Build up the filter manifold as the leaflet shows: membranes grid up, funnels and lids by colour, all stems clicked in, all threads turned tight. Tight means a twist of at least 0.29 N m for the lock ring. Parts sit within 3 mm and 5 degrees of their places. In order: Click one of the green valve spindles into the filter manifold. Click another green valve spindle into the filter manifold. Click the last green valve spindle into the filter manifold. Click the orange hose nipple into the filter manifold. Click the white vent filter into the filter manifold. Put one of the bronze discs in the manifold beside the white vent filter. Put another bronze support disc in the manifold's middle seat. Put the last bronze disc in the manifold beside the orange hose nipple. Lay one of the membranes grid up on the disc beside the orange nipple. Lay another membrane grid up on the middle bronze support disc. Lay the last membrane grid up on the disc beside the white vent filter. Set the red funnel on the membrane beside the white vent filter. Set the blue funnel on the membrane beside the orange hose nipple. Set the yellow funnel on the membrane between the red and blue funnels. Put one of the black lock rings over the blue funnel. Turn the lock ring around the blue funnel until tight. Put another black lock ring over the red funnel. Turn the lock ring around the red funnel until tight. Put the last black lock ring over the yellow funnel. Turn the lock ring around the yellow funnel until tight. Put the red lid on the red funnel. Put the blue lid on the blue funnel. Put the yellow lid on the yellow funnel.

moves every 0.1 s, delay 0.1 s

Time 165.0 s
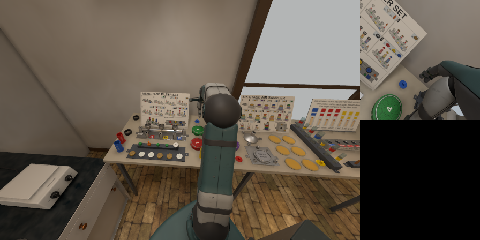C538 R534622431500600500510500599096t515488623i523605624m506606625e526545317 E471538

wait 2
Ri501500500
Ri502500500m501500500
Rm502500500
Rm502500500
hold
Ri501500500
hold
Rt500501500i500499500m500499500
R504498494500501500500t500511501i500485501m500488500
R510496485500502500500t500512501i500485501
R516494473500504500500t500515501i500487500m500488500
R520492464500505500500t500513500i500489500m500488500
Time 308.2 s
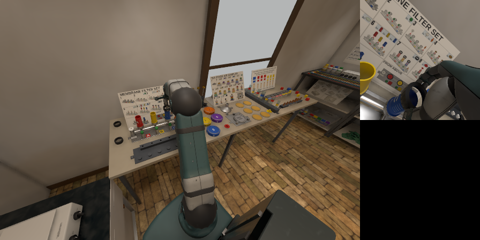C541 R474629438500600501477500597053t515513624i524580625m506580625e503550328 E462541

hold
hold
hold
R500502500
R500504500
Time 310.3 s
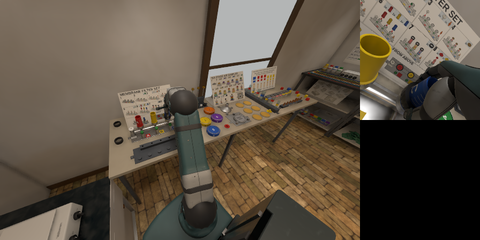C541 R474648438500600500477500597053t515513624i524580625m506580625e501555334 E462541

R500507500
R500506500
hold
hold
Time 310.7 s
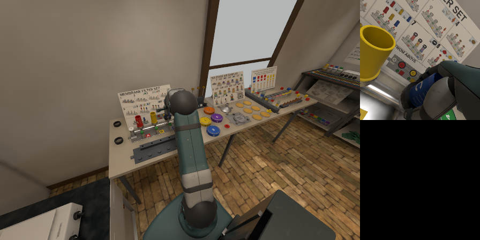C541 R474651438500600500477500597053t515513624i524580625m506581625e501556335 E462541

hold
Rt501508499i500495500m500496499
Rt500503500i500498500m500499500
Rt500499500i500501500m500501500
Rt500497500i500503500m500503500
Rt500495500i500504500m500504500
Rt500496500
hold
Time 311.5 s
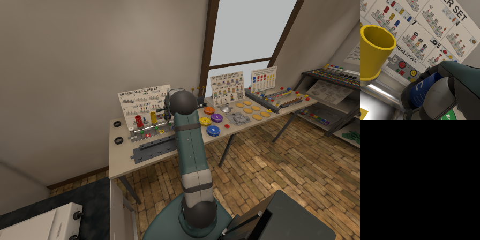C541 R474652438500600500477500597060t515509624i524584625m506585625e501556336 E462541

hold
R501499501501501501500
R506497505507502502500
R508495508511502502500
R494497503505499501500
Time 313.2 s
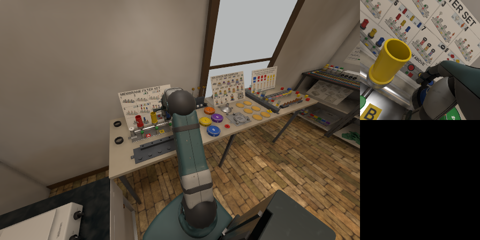C541 R472651434502600495476506597065t515508624i524585625m508591625e501555334 E462541

R534502485505505501500m498494500
R524499501508504501500i499488501m500499500
R513497525510503501500i500487501
R493499535510499501500i500495500
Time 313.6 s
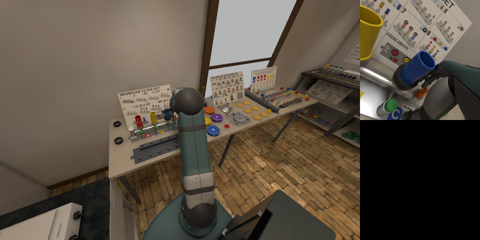C541 R485650435499600502485498599064t515508624i524588625m505585625e505552332 E462541

R476501529508496501500i500501500
R474500505505496501500
R479500485501496500500
R476501482497495499500i500501500
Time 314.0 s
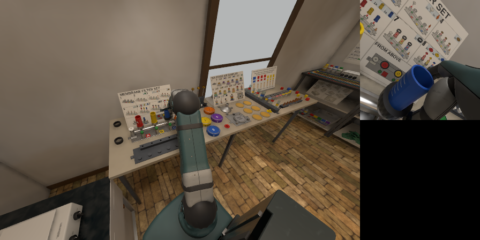C541 R479650445498599512482487598063t511507624i524585625m506586625e503556336 E462541

R469502491493495499500t506502501
R468503505493496499500
R471502510495496499500t505505501
R477499491496496499500t502506500
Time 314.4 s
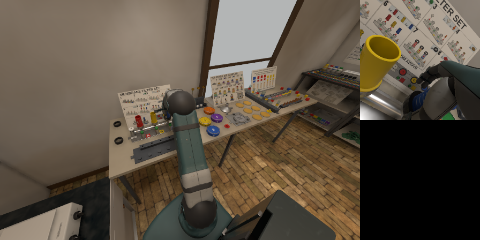C541 R468651441499600505475495597067t516504624i524585625m506586625e499557337 E462541

R484497468496496499500t500504500
R501498461497498499500t498500500
R518503470498502499500
R520503496496504499500
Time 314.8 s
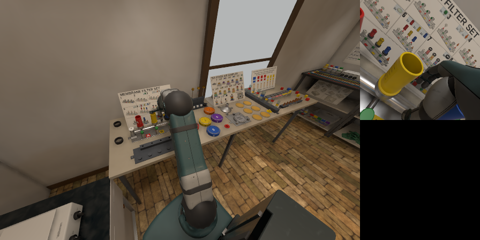C541 R462650432500600500470500595061t517509625i524585625m506586625e497554333 E462541

R517500519494504499500
R530499525496506499500
R547500516499508500500
R546501496502508501500m497494500
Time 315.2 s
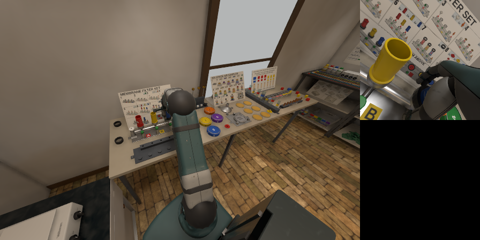C541 R472651434501600495476506597065t516508625i524585625m508591625e501555334 E462541

R533502482504505501500m498493500
R518502484503502500500i499488501m500498500
R506501492i500486501m501500500
R499501498i501488501
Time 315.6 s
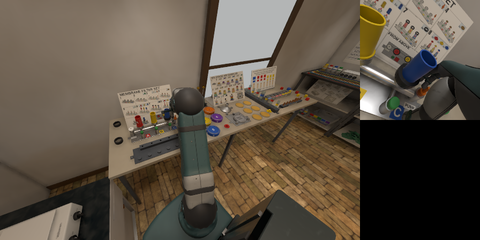C541 R485651432500600499484501599065t515508625i523592625m505585625e505551331 E462541

R498500499
Ri502494500
R500499508503500500500i502498500
R505498524507501501500
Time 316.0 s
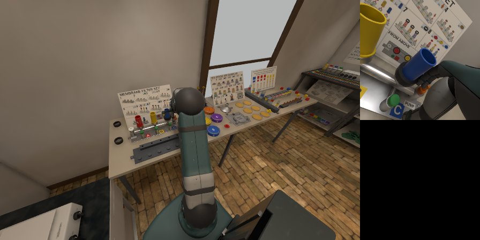C541 R485651431500600499484501599061t515508625i522582626m507585625e505551330 E462541

R501497535509501501500i502503500
R485499535509498502500i500505500
R474500520507496501500i500505500
R476500496504496501500i499504500
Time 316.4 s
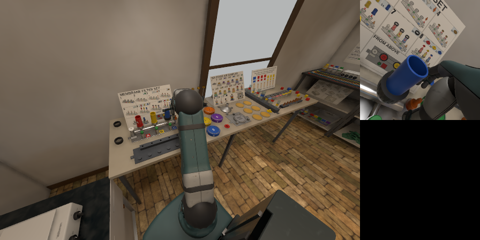C541 R483650444498600510484490598060t515508625i525582626m507585625e504556336 E462541

R479500482500496500500
R472502484495495499500t505501500
R468503497492495498500t506502500
R469503510493496499500t506504500
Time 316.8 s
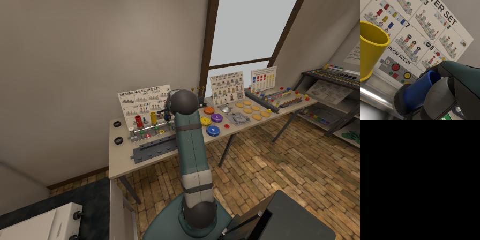C541 R473651440498600510478490597065t511505624i524585626m507585625e501555335 E462541

R473500505496496499500t505506500
R477497481497495499500t502507500
R490497463497497499500t499503500
R509500462497500500500t498500500
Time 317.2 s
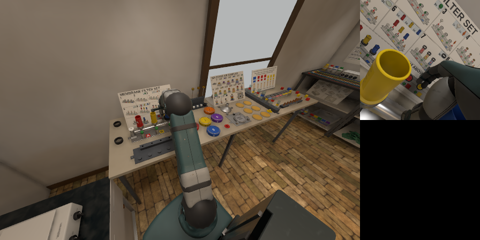C541 R462651438500600502471498596062t518509624i524585626m507585625e497558336 E462541

R520503480497503499500t498499500
R518502507495503499500
R520500522495505499500t499499500
R538500522496508499500
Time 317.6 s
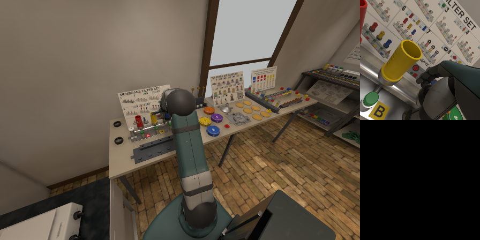C541 R467651431501600497473503596062t516509624i524585626m509587625e499553332 E462541

R548501508500508500500m497496500
R541502489503506501500m497492499
R530501489506505501500i499491500m498495499
R521499510510504501500i499487501m500499500
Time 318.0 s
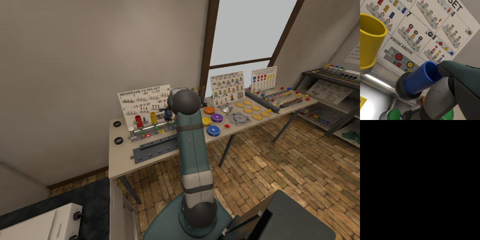C541 R482651434500600496482504598067t515508624i524595625m506586625e504553333 E462541

R506497531511502501500i500489500
R485500535509498501500i500498500m501501500
R474501520507496501500i500502500
R476500496504496501500i500504500
